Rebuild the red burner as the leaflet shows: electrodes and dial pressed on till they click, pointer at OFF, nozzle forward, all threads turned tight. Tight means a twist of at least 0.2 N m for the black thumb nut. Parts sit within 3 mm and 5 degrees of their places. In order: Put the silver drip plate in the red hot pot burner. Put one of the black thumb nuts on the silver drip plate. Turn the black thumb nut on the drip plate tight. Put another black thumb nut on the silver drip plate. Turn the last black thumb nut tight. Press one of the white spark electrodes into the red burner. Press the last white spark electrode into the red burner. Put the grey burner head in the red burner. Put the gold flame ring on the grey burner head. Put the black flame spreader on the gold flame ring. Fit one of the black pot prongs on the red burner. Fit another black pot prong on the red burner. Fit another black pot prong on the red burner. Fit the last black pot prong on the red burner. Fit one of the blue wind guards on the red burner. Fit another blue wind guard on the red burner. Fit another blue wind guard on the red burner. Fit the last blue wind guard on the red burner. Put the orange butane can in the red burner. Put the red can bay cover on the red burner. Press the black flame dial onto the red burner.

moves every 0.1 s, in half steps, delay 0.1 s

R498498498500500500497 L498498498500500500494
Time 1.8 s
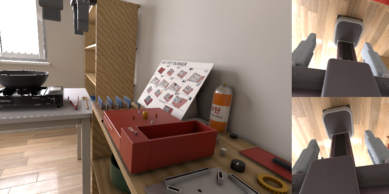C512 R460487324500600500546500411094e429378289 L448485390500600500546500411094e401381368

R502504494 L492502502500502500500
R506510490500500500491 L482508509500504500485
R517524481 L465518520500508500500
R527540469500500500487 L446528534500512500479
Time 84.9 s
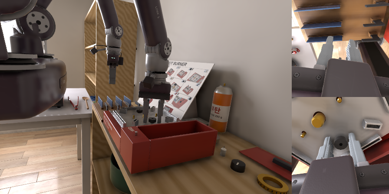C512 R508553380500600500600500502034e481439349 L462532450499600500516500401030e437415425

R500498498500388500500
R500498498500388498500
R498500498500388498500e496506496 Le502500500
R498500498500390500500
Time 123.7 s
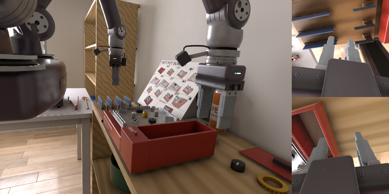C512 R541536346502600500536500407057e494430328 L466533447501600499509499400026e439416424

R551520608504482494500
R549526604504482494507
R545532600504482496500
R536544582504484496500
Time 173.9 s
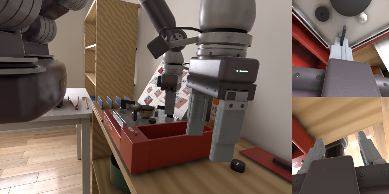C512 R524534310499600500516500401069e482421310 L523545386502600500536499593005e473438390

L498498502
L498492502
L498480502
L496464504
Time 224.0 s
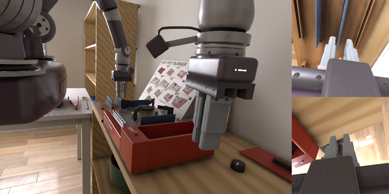C512 R524533310499600500516500401014e488417310 L471551462500600499592501540021e445436435

L496524494500498500500
L498532494
L498534498
L498524500
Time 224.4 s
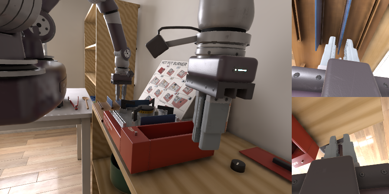C512 R524533310499600500516500401014e488417310 L471556461499600499591501541021e447439436

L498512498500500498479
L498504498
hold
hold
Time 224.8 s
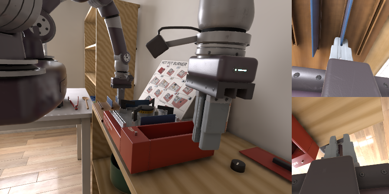C512 R524533310499600500516500401014e488417310 L471560461500600499591500541002e448441437

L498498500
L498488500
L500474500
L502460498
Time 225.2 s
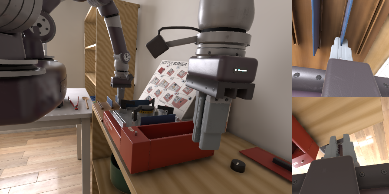C512 R524533310499600500516500401014e488417310 L471558461500600499591500541002e447441437

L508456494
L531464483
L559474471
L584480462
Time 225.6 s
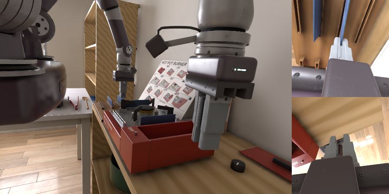C512 R524533310500600500516500401014e488417310 L476550459500600500591500541002e447436433

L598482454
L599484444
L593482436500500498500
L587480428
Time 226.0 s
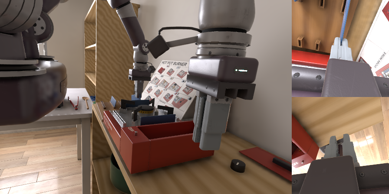C512 R524533310499600500516500401014e488417310 L497547448499600500591501541002e456437426

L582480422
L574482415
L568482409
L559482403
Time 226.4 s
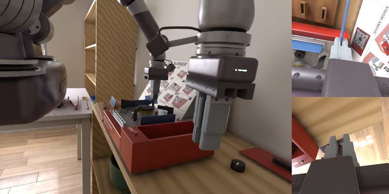C512 R524533310500600500516500401014e488416310 L514543430499600500591500541002e464438415

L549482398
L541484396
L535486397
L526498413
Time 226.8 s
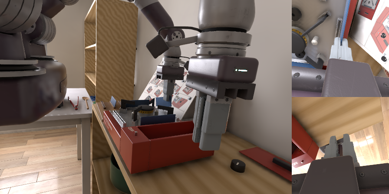C512 R524533310499600500516500401014e488416310 L525539407500600500591500541002e469440403

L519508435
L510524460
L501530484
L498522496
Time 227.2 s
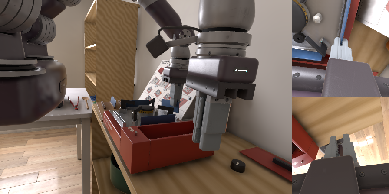C512 R524533310499600500516500401014e488416310 L529541396500600502592499540002e472443395

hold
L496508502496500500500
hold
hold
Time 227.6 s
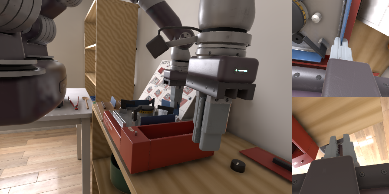C512 R524533310499600500516500401014e488417310 L529542395499600502592500540002e473444395

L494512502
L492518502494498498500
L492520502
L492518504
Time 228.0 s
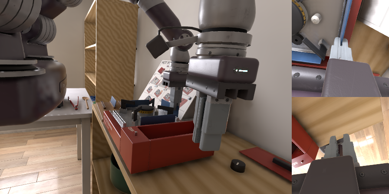C512 R524533310499600500516500401014e488417310 L528544395500600502591499540002e473444395

L492518504
L492520504496500500500
L492524504
L494510504
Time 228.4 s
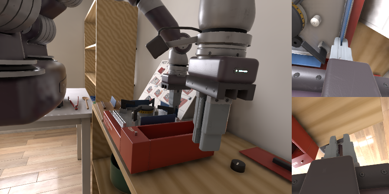C512 R524534310499600500516500401014e488417310 L528546396501600499591499540002e473445396

hold
L494504504
hold
hold
L496508504
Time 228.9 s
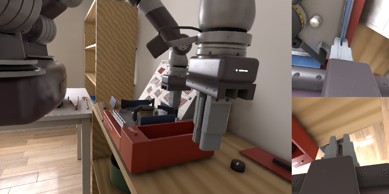C512 R524533310499600500516500401014e488416310 L528547396501600500591499540002e473446396

L496512502
L496514502
L496518502
hold
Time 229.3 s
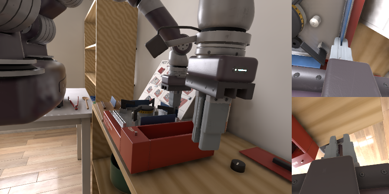C512 R524533310500600500516500401014e488416310 L528547396501600500591499540002e474446396

hold
L496512502
L496506502
L496498502
L496490502
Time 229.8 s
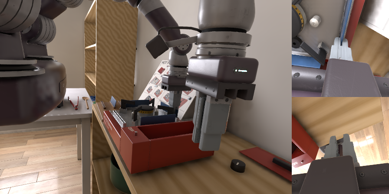C512 R524534310499600500516500401014e488417310 L528547396500600500591499540002e474446396

L496484502
L496482502
hold
hold
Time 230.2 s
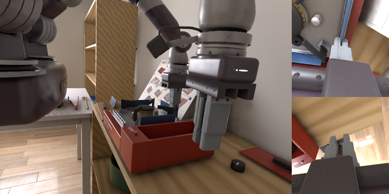C512 R524533310499600500516500401014e487416310 L528544396501600499591500541002e473444396

hold
L496502502
L496504502
L496508502
L498510502
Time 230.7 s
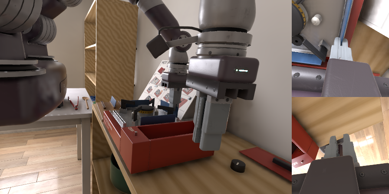C512 R524533310499600500516500401014e488416310 L528545396501600499591499541002e473444396

L498510502
L498506502502500500500
hold
hold
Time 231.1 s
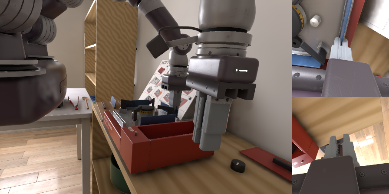C512 R524533310499600500516500401014e488416310 L528547396500600500591500541002e474446396

hold
L496500502500500500512
hold
hold
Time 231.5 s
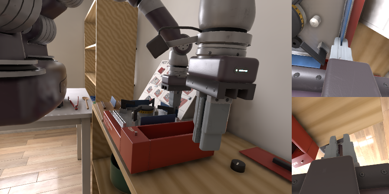C512 R524533310499600500516500401014e488416310 L528547396500600500591500541014e474446396

hold
L498492500
L498480500
L498462502
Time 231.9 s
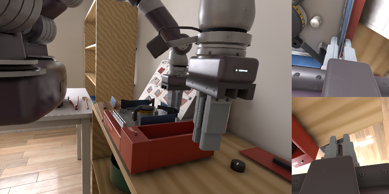C512 R524533310499600500516500401014e488416310 L528546396500600500591500541014e473445396

L496440504
L483430513
L460438532
L440462551500502500503
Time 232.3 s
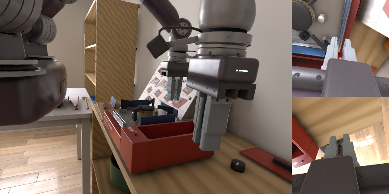C512 R524533310499600500516500401014e488416310 L526533398501600500591499541014e469438396

L423494565
L415516572500502502500
L413524574
L415524574500502502500
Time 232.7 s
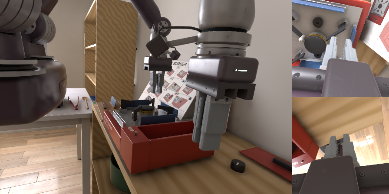C512 R524533310499600500516500401014e488417310 L510533412501600500592499539017e459429403

L413524572500502502500
L413524572500502502503
Re502500500 L413524574e464502538
L413524574502502502500
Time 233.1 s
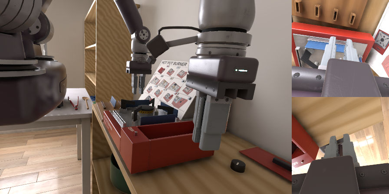C512 R524533310499600500516500401014e488417310 L491538428501600499593500538020e452427412

L413524572
L413526572502502502500
L415524572
L421524566500502502503
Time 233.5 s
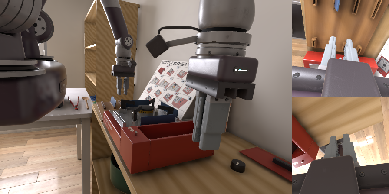C512 R524533310499600500516500401014e488416310 L473544444501600499593500536020e444428421

L429526557
L450526540
L473526519
L490520506
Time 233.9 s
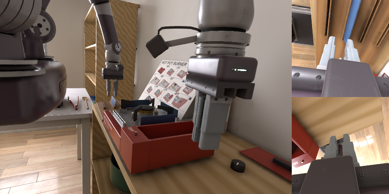C512 R524533310499600500516500401014e488416310 L461550455500600498593500536023e439431431

L496508502
L496500500502500500500
hold
hold
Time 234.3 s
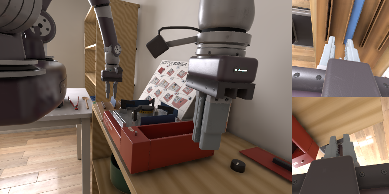C512 R524533310499600500516500401014e488416310 L460552456500600499593500536023e439433432

L510498506
L523498513
L539498522500502500500
L547498526
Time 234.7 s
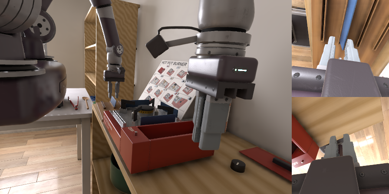C512 R524533310499600500516500401014e488416310 L464551458500600499593501536023e440433433

L541498522
L527498515
L514498509
hold
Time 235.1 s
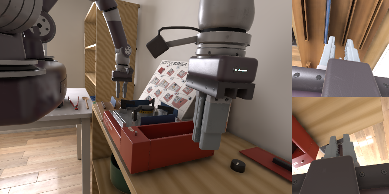C512 R524533310499600500516500401014e488416310 L472551462499600499594501535023e445436435

hold
L498498498
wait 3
L498498498
hold
hold
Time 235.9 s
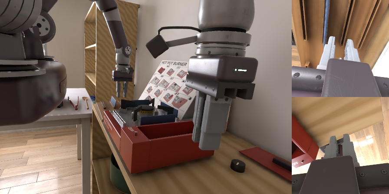C512 R524533310499600500516500401014e488416310 L472551462500600499594500535023e445436435

L490498494
L480498489500500500507
L469500485
L461500480
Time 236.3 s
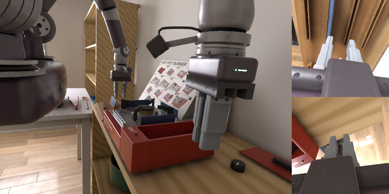C512 R524533310499600500516500401014e488416310 L469551461500600499594500535030e444436434

L467498482
L479498487
L488500493500500500500
L496500498500500500503
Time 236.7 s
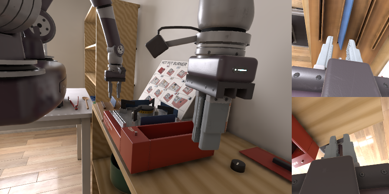C512 R524533310499600500516500401014e488416310 L463551457500600500594500535030e441433433

hold
hold
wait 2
L498510500
L498524500
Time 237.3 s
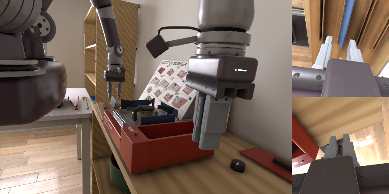C512 R524533310499600500516500401014e488416310 L463552457500600499594500535033e441433433

L498532500
L498534500
L498524500
L498512500502500500467
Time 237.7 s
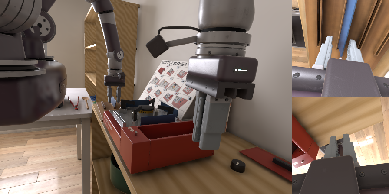C512 R524533310499600500516500401014e488416310 L463558458500600499594500535033e443438435

hold
L498500498
hold
L498498498
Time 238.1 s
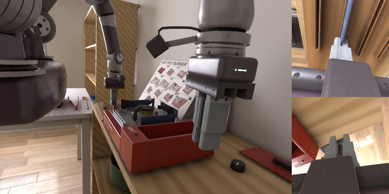C512 R524533310499600500516500401014e488416310 L463560458500600500594500535002e444440436

L498490500
L498480500
L498472498
L498466496
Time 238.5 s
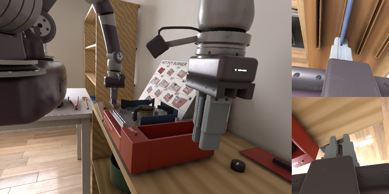C512 R524533310499600500516500401014e488416310 L463558458500600500594500535002e443438435

L497460484
L494458464500498500500
L489466431
L484478403
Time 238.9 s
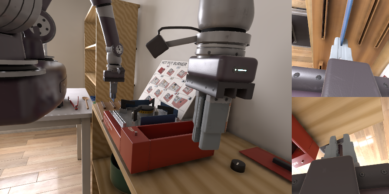C512 R524533310499600500516500401014e488416310 L463550454500600501593500536002e440431430

L485484389498498500500
L489482383
L499482382498498500500
L509482384
